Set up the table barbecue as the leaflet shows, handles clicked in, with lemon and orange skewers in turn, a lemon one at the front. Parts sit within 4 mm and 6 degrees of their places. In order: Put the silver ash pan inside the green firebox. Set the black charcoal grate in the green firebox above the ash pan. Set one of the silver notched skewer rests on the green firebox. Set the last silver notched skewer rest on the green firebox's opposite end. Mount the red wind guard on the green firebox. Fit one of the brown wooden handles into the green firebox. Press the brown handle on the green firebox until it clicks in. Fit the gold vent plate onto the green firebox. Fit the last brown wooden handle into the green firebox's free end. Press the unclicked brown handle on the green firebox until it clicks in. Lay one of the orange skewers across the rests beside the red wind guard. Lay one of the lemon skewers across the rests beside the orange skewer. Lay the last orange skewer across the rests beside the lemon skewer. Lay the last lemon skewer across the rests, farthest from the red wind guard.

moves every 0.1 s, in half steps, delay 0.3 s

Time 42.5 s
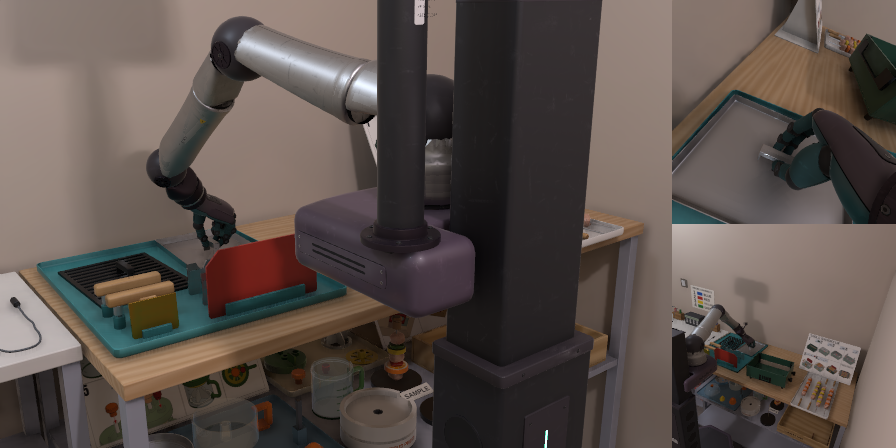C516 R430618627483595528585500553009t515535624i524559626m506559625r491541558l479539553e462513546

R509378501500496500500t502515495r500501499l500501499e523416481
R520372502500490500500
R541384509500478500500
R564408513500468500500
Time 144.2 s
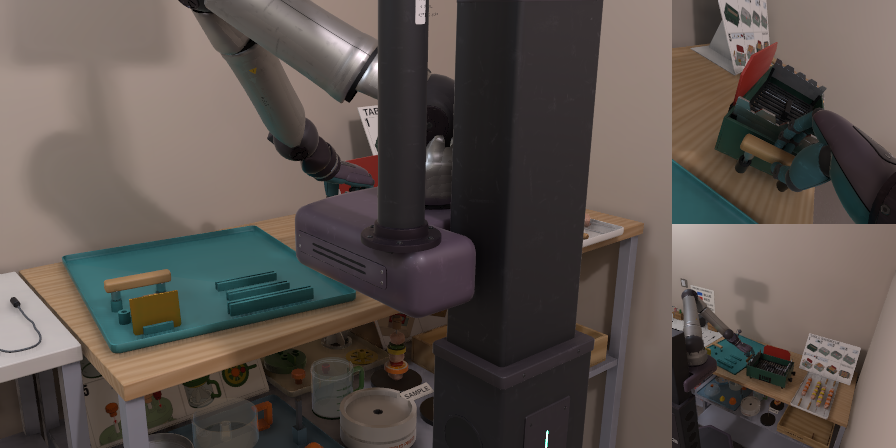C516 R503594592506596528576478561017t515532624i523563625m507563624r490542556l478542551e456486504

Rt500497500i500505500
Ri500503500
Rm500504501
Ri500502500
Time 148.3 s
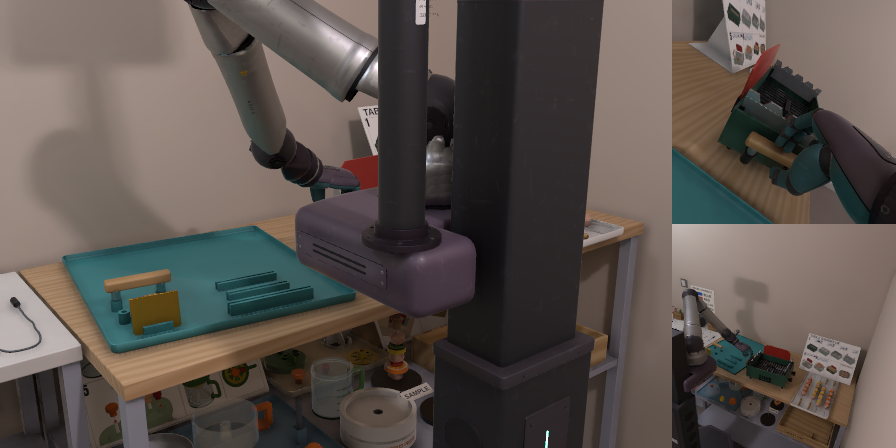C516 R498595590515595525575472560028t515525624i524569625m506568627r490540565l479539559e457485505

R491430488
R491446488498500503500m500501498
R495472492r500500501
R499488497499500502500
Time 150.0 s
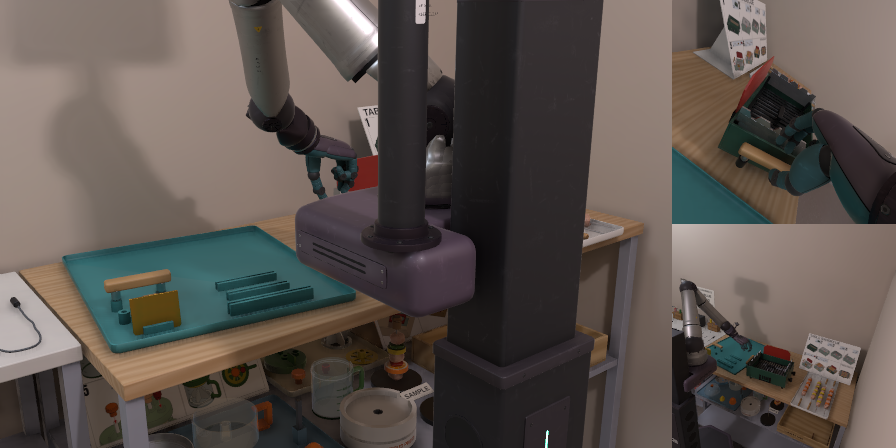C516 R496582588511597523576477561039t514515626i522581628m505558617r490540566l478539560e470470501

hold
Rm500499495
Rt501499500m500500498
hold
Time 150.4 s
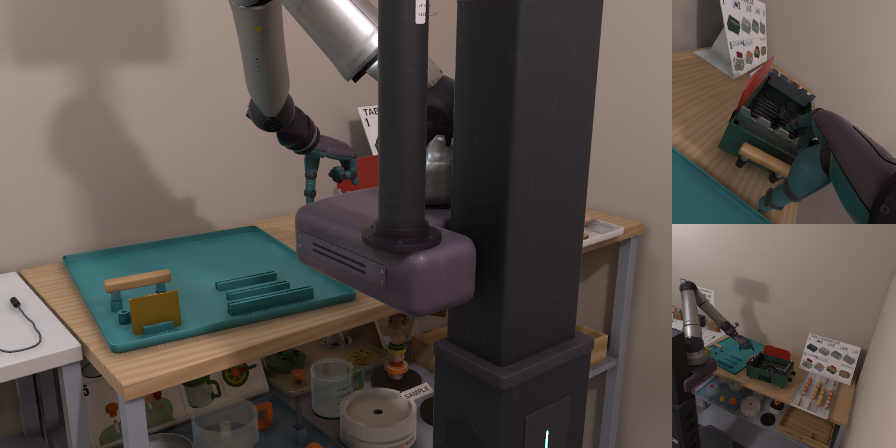C516 R496582588511597523576477561070t514489623i516605624m506544577r490540566l478539560e470470501

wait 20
R498498496499496502500t500509502i500484502
R492498493498488503500t500512502i500482502
R484496488496478507500t500512501i500485501
R477496484493468508500t500511500i500488500
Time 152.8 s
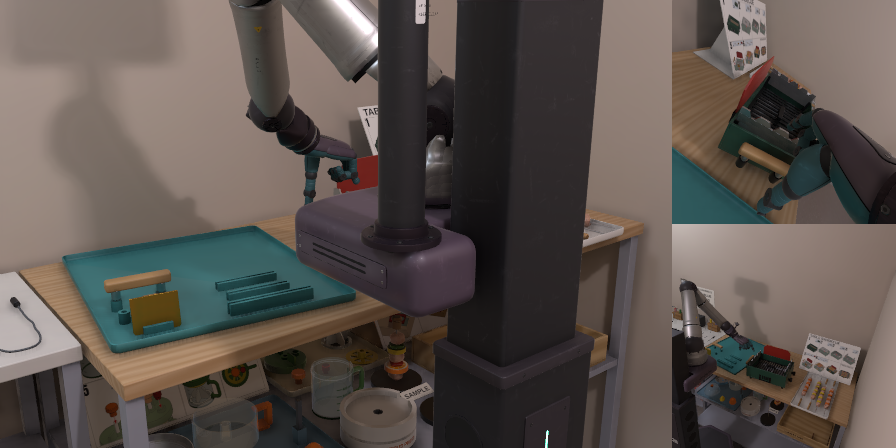C516 R496582588511597523576477561072t515488623i515605624m506544574r490540566l478539560e470470501

R470496480492460509500t500509499i500488500
R466496479492456509500t500510500i500489500
R464496478491456511500t500511500i500495500
R464496478491456511500t500511500i500497500
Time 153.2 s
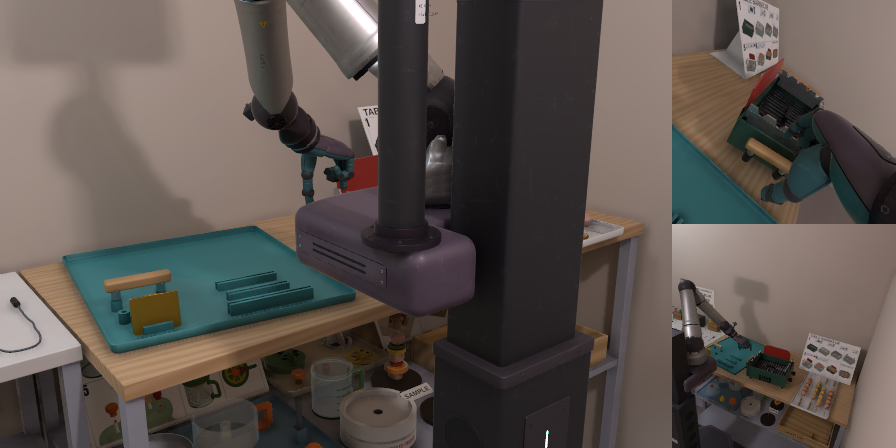C516 R493581586505597522569481570047t516502625i515585625m506544574r490540566l478539560e472468499

R465496477491456511500t499500500i500497500
R464496478491454511500t500502500i501492499m500500498r500501498l501500499
R462496477491454511500t500499500i500499500m501500500r500501500l501500500e471526452
R464496478492456509500t500506499i500496499m500500499r500500499l500500499e468532457
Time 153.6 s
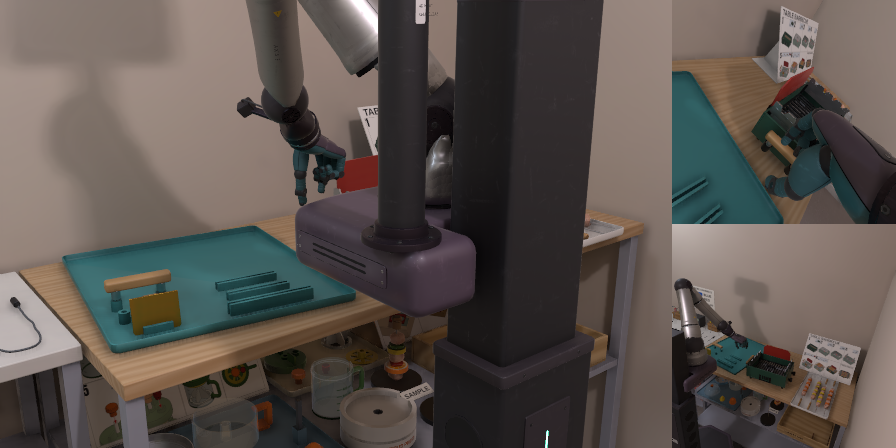C516 R485581583494598516549488586030t516515625i515576626m506544574r490540566l478539560e475465494

R464496478492456509500t500504500i499503501m500500501r500500501l500500501e472528469
R464496478492454509500t500504500i500499500l500500501
R464498478492454509500t500501500i500503500
R462498477492454509500
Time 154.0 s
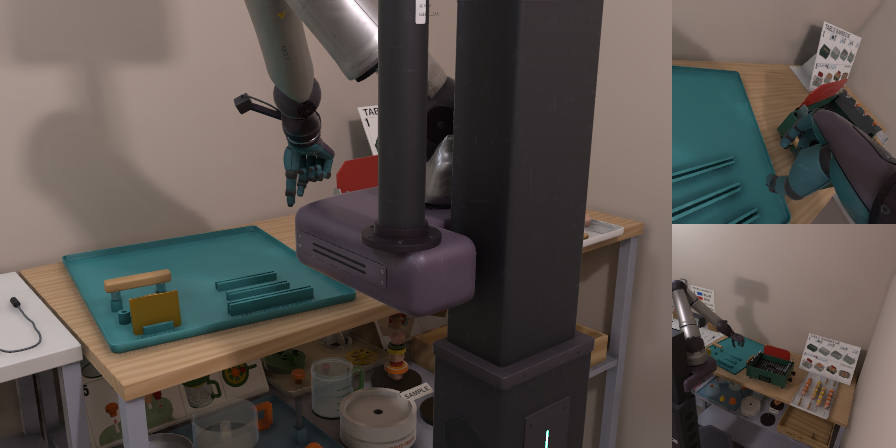C516 R478580578485599508524496597026t515516624i516571625m507544573r490541566l479539559e471468486

R462498477492456509500
R462500477490454508500
R462500477491454506500
R463500476491454506500
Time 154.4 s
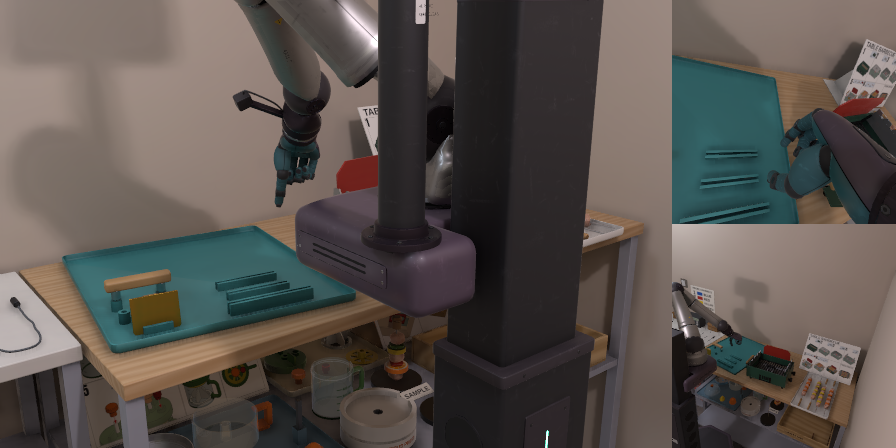C516 R471580574479598498496501600023t515520624i516573625m506544574r490540566l479539560e468472484

R463500476493454508500
R463502476493454508500
R462502474491454506500
R462504474492454505500
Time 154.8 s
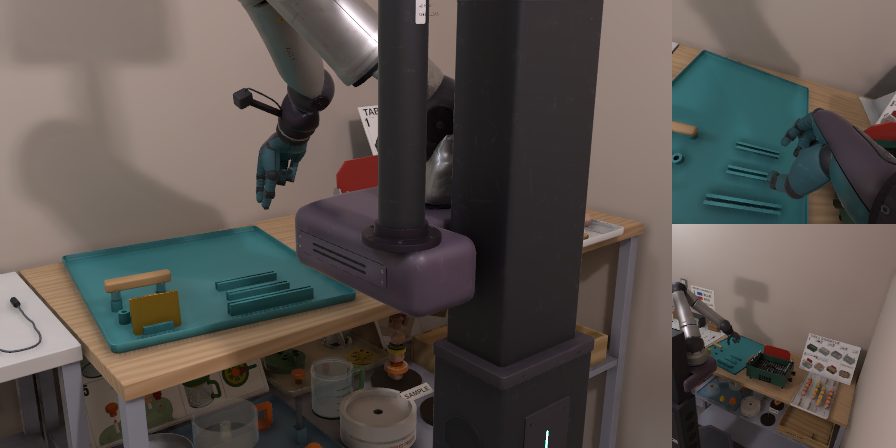C516 R463580569478596486465506594024t515520624i515574625m506544574r490541566l479539560e468471490

R462504474492454505500
R463504473494454506500
R463504473493454508500
R463504473491454506500e486516527
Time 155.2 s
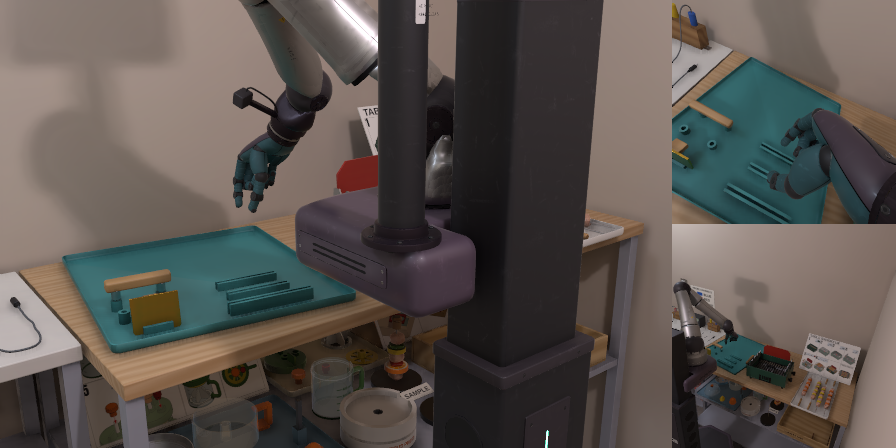C516 R456581565479595476443508582024t515520624i515574625m506544574r490541566l479539560e468471494

R461504472492454505500
R461506472492454505500
R462506470491456506500
R462508470491456506500
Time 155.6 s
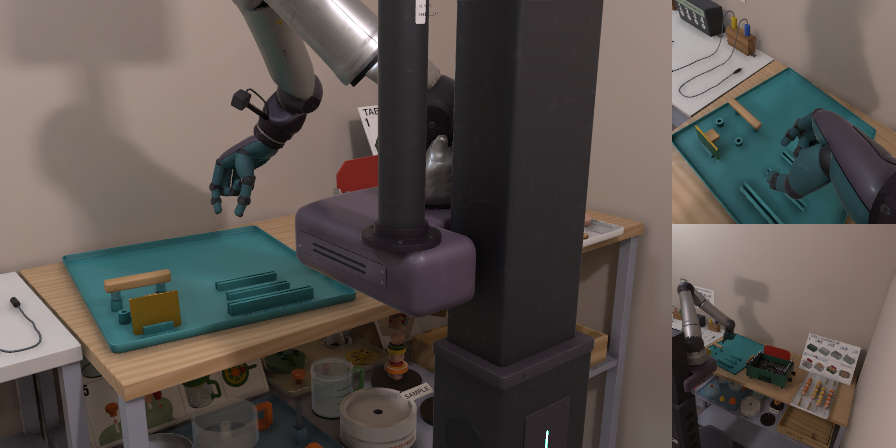C516 R449582560484593468422508562024t515520624i515574625m506544574r490541566l479539560e466473499

R462508470491456506500e480524521
R460508469492454505500
R460510469492454505500
R459510468491454506500
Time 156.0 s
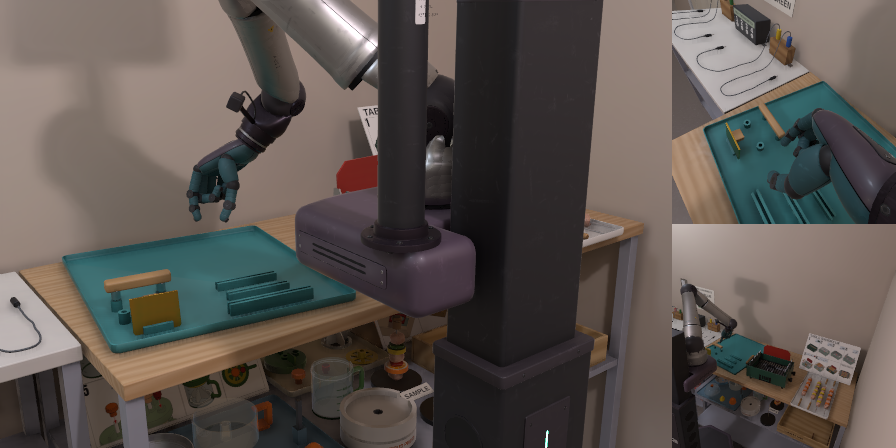C516 R442583554493591459407508535024t515520624i515574625m506544574r490541566l479539560e463477504

R461510467491454506500
R461512465491454506500e479534515
R461514465491456506500e477538512
R461516465490456505500e476542513
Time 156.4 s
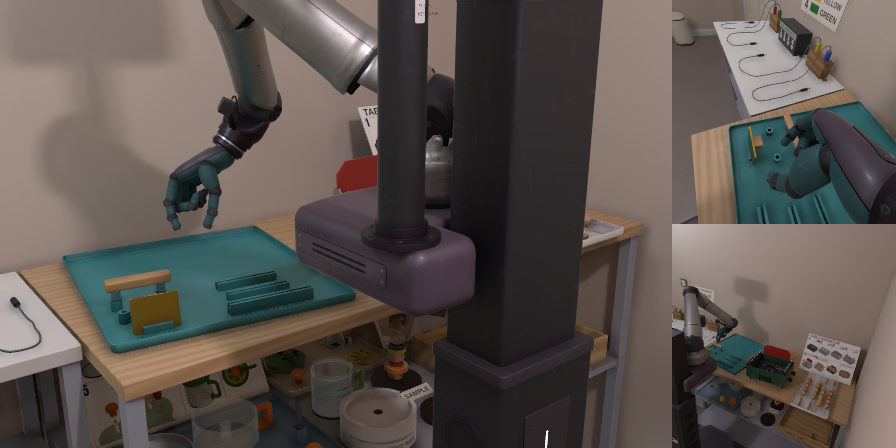C516 R435585549501589455401507511024t515520624i515574625m506544574r490541566l479539560e461481507

R462520463489456507500e476544516
R462526463490456505500
R463544464491458506500
R466558468492462505500
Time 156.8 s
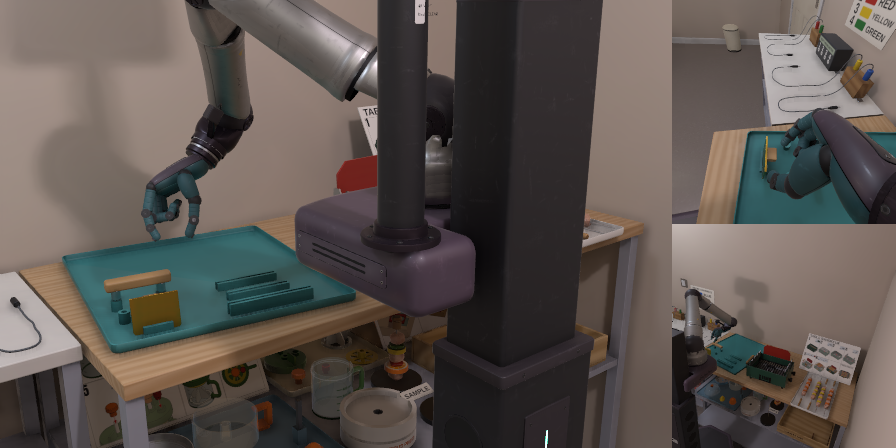C516 R428587542512587452402503482024t515520624i515574625m506544574r490541566l479539560e457487509

R477562479493474503500
R490552489496488502500e481550512
R499530497
hold
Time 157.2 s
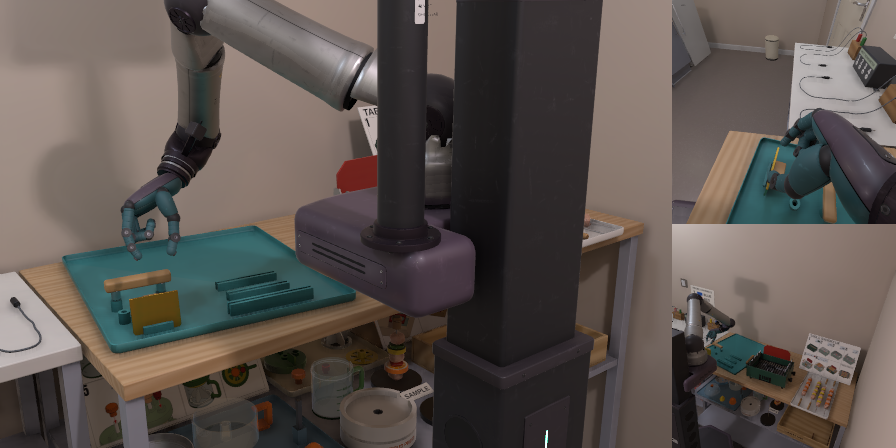C516 R421596536523584451411498455024t515520624i515574625m506544574r490541566l479539560e451499513

hold
R503500499
hold
R503502499
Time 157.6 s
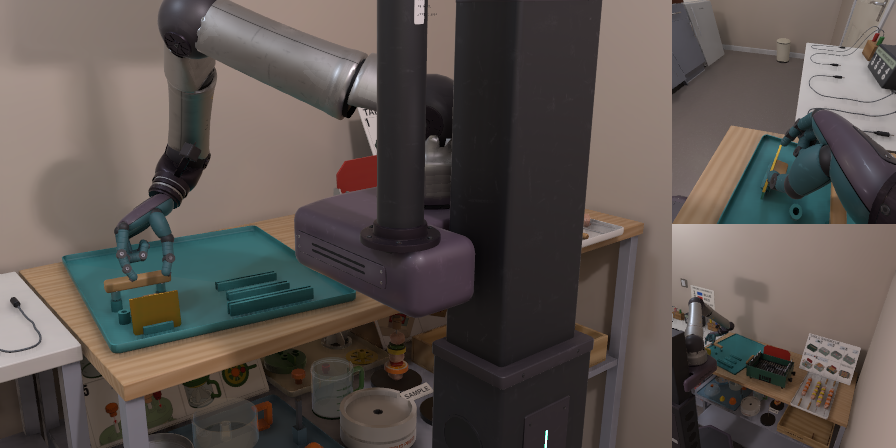C516 R420601535524584451412497453024t515520624i515574625m506544574r490541566l479539560e450502514

R502510501501498498500
R500522504499498497500
R500538504500498496500
R501548503
R503546499499500497500
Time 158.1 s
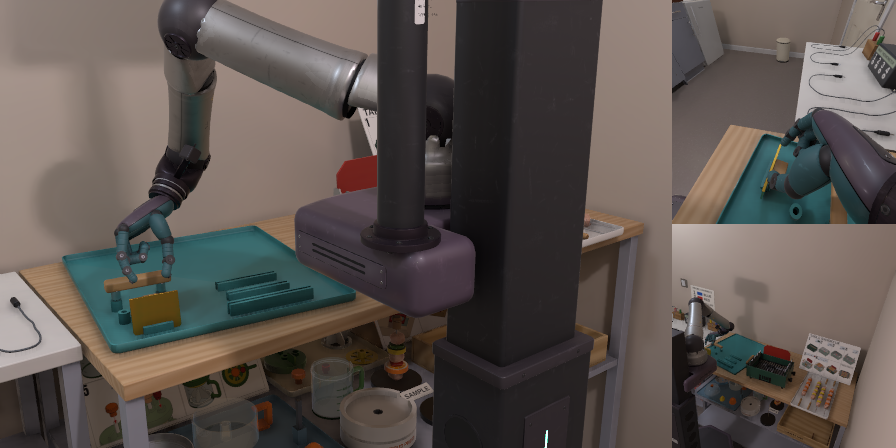C516 R420602535524584451412498452024t515520624i515574625m506544574r490541566l479539560e450503514

R504536498
R505522499
hold
hold
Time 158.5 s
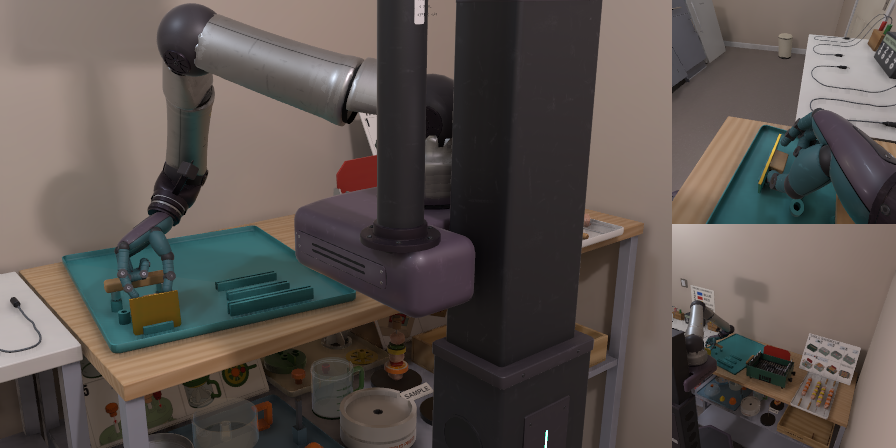C516 R420610536527583451412499452024t515520624i515574625m506544574r490541566l479539560e449508516

Rt500505500i500496500
hold
hold
Rt500504500i500496500
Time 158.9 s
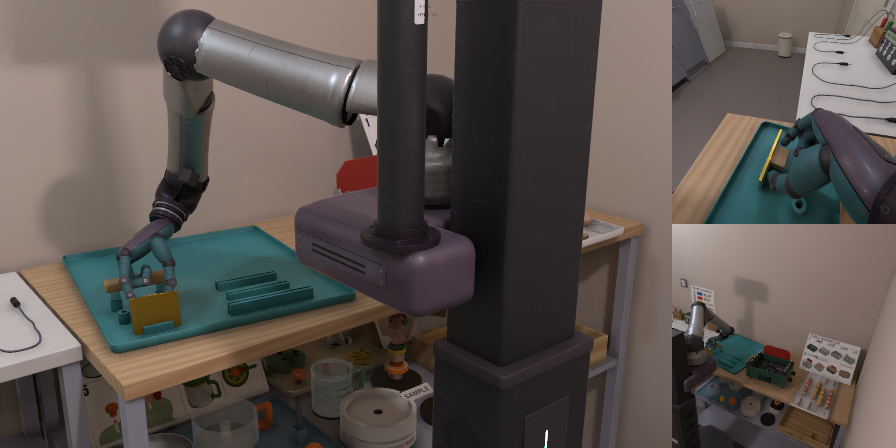C516 R420612535527583451412500452024t515520624i515574625m506544574r490541566l479539560e448510517

hold
Rt499503500i499496500
Rt499499500i499496500
Ri500498500
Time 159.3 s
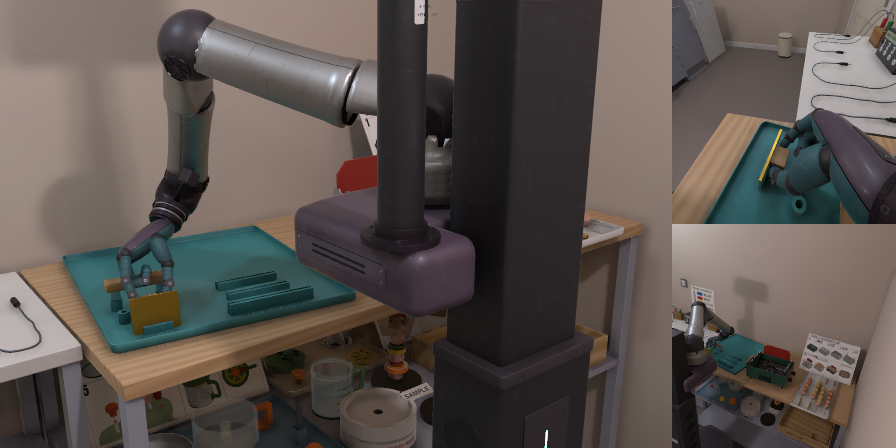C516 R420612535527583451412500452016t515526624i516569625m506544574r490541566l479539560e448510517

Rt501510498i502491498m500500499r500500499l500500499
Rt502521494i503481494m500500497r500500497l501500497
Rt503528490i504474489
Rm500500497r500500497l501501497
Rt503527490i505474489m500500497r500500497l501500497
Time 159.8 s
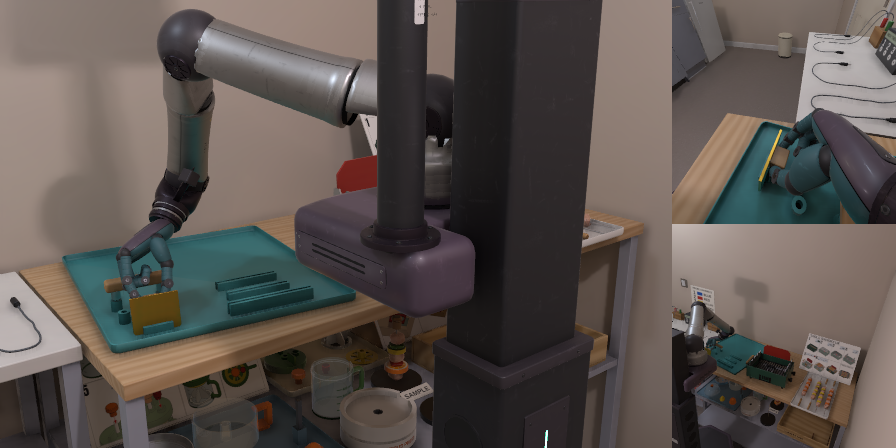C516 R420612535527583451412500452013t515527624i516566625m506543573r490540566l478539559e448510517

Ri505474490m500500497l500500498
Rm500500497r500500497l500500498
hold
Rm500500497r500501497l500501498
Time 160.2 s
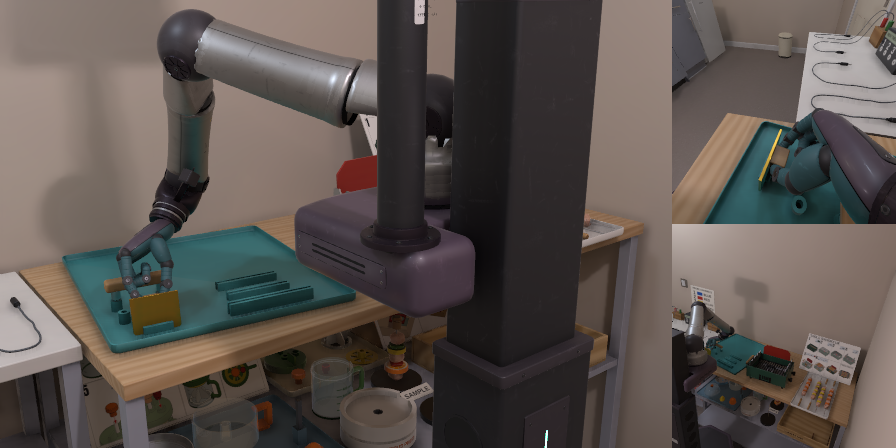C516 R420613535527583451412500452011t516528624i518565625m506544569r490540562l479540555e448510517

hold
R501496498t499528490i496474489m500500497r500501498l500501498
hold
Ri493474489m500501498r500501498
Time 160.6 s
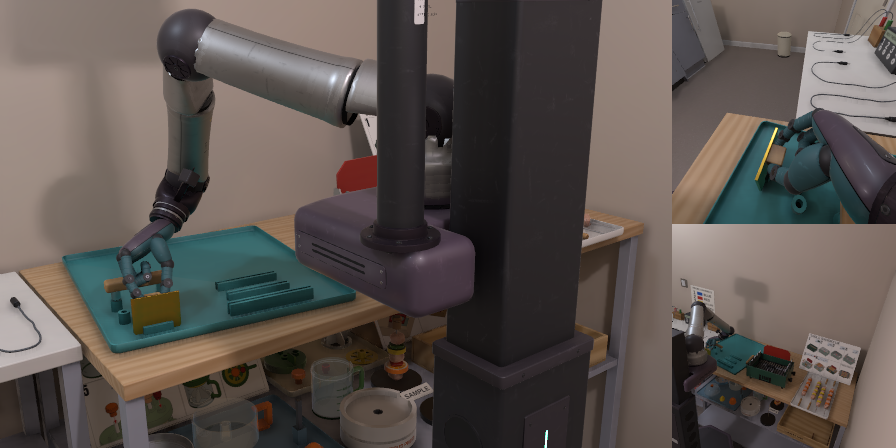C516 R420613536526583451412500452011t519528624i524564625m506544566r490541559l479540553e448510517

Rt498531489l500501499
hold
R501498498t503531489r499501499
hold
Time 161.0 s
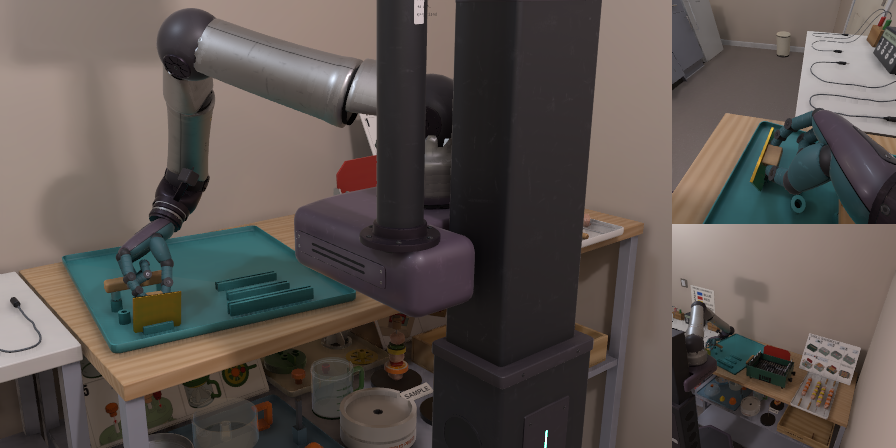C516 R420612536526583451412500453012t519526625i528562625m506544563r490542557l478541552e448510517

hold
Rt505531489i494475489
hold
hold
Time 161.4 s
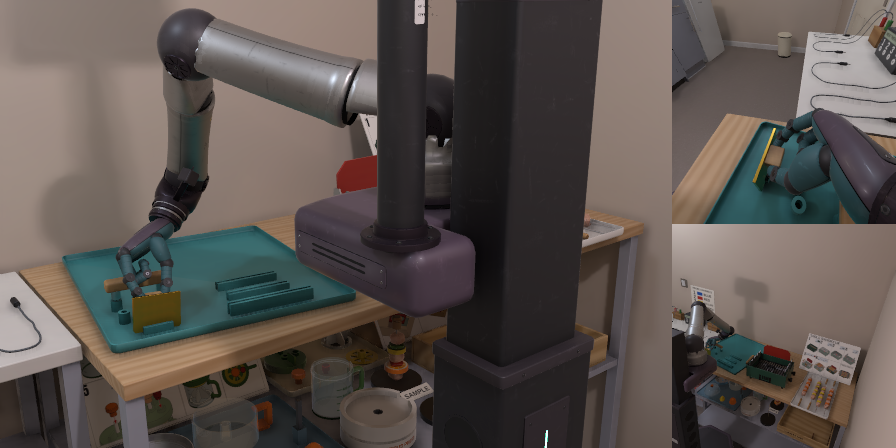C516 R420612535527583451412500452013t518526625i526562625m506545563r490543556l478542551e448510517

Rt507530488i503477491
hold
hold
hold
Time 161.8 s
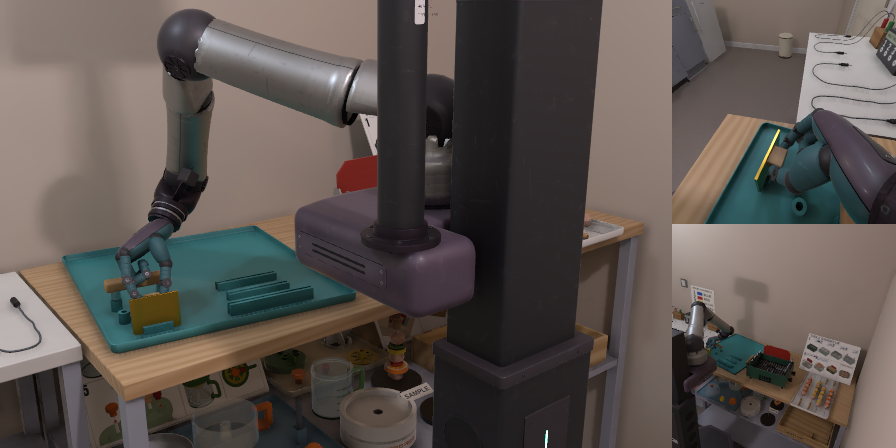C516 R420612535527583451413499451012t517527625i515564625m507545563r490543556l478542551e448510517

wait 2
R502484501e499494490
R502466501e502480485
R502430504t506528489i505475490e510454480
R512402507500506500500t504527490i505474490e520430479
